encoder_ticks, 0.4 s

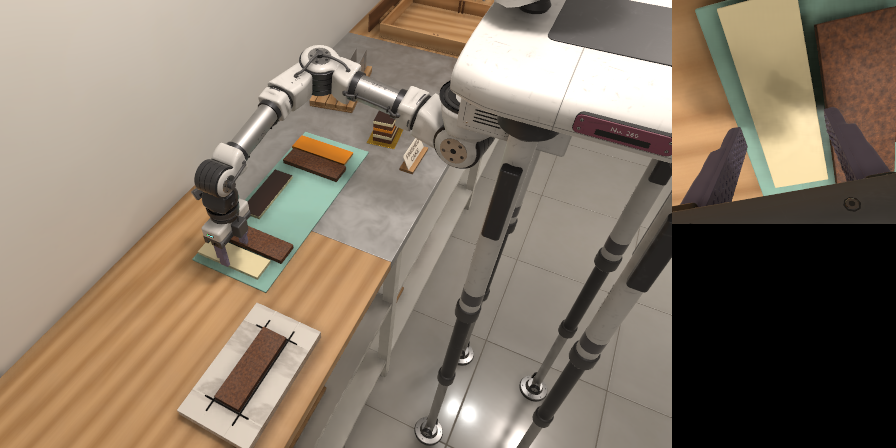R joints 6 100 -99 97 -80 80 88, 638 350 45, 0 1 -100, 2 -100 -1, 64. Torso joints 665. Base. Camera 46 905 984, 33 -58 -74, -88 -47 -2
2122,3191,921,3152,1134,2954,3048,64,665,0,0,2048

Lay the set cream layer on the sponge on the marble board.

2108,3185,911,3132,1126,2950,3048,64,665,0,0,2048
